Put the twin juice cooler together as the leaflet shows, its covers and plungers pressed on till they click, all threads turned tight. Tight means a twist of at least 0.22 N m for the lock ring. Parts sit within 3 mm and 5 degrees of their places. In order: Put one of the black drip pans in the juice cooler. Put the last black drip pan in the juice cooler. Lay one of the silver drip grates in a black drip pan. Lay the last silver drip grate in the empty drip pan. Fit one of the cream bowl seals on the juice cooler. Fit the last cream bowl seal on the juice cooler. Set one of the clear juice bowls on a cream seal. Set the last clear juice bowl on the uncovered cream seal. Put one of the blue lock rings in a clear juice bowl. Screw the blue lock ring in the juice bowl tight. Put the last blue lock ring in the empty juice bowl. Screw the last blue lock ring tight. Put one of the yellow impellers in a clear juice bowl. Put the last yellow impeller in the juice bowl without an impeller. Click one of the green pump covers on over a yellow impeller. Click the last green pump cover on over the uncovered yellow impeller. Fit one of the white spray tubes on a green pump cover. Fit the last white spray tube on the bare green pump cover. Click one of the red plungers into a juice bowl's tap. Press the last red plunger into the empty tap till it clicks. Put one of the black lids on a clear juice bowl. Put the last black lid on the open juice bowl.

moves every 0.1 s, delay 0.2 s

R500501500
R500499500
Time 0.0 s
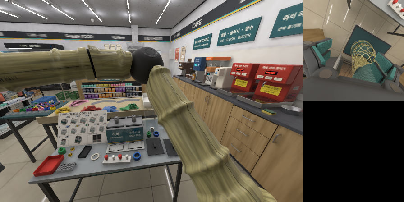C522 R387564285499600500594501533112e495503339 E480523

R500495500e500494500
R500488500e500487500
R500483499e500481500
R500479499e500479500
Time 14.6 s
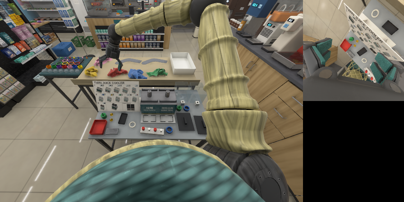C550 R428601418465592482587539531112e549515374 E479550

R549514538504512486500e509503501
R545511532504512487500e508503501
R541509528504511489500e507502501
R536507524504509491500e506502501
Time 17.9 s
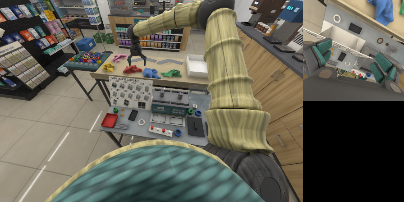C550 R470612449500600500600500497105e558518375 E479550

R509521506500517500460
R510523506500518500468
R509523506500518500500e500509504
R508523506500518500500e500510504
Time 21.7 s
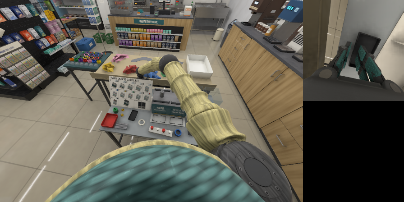C550 R471702470500600500486500401024e524579385 E479550

R500500500500500500476
hold
hold
hold
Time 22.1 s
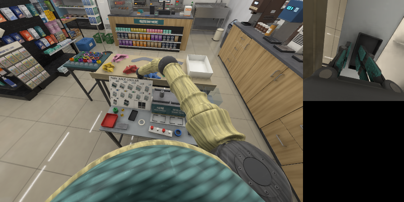C550 R471704470500600500486500401023e524580385 E479550

hold
hold
R500490499
R500478499
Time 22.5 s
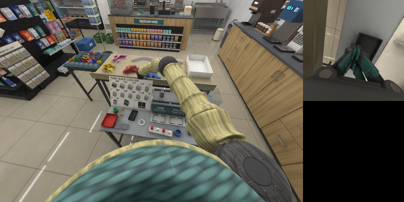C550 R471704470500600500486500401002e524580385 E479550

R499462500e510469502
R500452500e511463502
R500445500e511457500
R499445499e510457497
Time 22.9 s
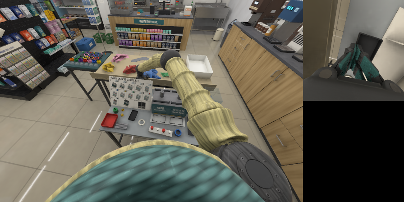C550 R471692470500600501486500401002e526571385 E479550

R499445500e510462497
R500446500
R500446499
R500446498
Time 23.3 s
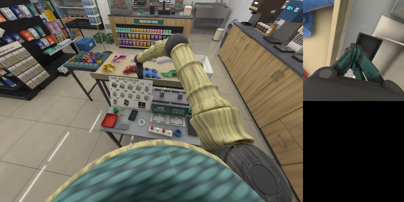C550 R471668470500600500486500401002e531553385 E479550

R501448494500497500500e512465493
R503452490500493500500e517466492
R506458485499487500500e519468492
R506461482499483500500e521470491
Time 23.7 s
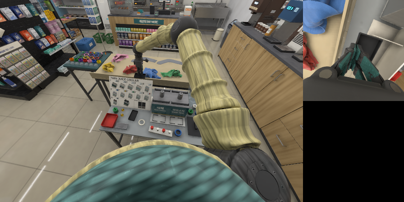C550 R471645468500600501489501401002e535536382 E479550

R507463480499482500500e523471490
R507463478499481500500e523471489
R508464477500481499500e524473488
R508465476500481499500
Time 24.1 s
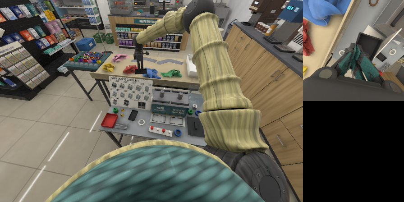C550 R474627460500600500514500401002e545522377 E479550

R508468476499481500500
R508472475499481500500
R509480474499481500500
R509486474499481500500e525489491
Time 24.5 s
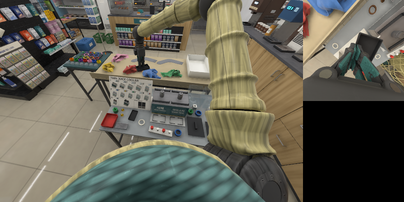C550 R478611448500600501545501411002e558507370 E479550

R508492476499482500500e524495494
R507497479499482500500e520497496
R507502480499481499500e517499496
R507504479500481499500e517500497
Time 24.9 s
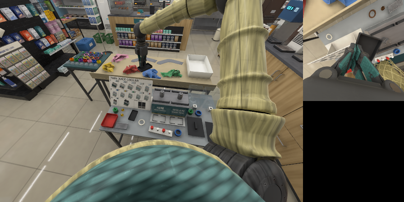C550 R482607439500600500565501424002e566504367 E479550

R507507478500481500500
R507509478499482500500
R508513478499482500500
R507514478500481500500
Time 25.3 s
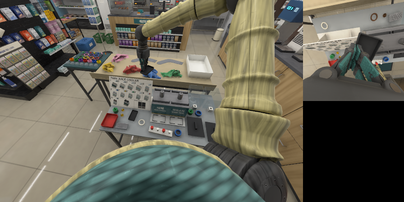C550 R485609430500600501584500446002e574504365 E479550

R507515477500481500500e518507499
R508515477499482500500
R508516477499482500500
R507515479499483500500
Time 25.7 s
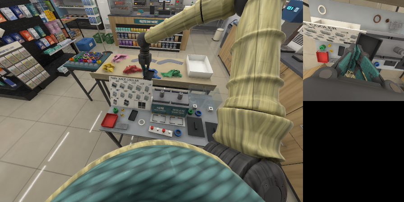C550 R488615420500600501596500472002e581505364 E479550

R504509486500489500500
R501503495
hold
hold
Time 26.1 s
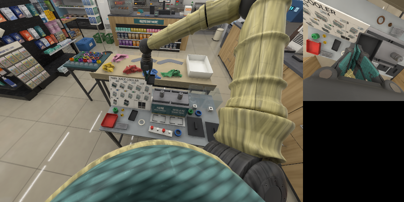C550 R491620413500600500600500492002e586507364 E479550

hold
hold
R503507490500492500500e508506501
R507514480500484500500e513508500
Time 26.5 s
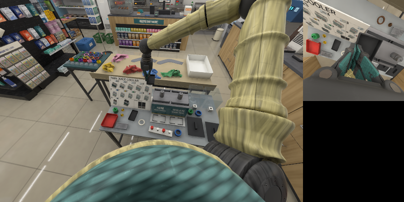C550 R491620413500600500600500491002e586507364 E479550

R509517476500482500500e514508499
R508515477500482500500e513508500
R507516477500481500500
R507516477499481500500
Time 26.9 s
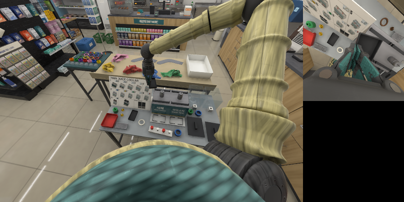C550 R494625405500600500599500514002e590510364 E479550

R508516476499481500500
R508516477500481500500e511508499
R508516477500482500500e511509500
R508516477500482500500e510509500
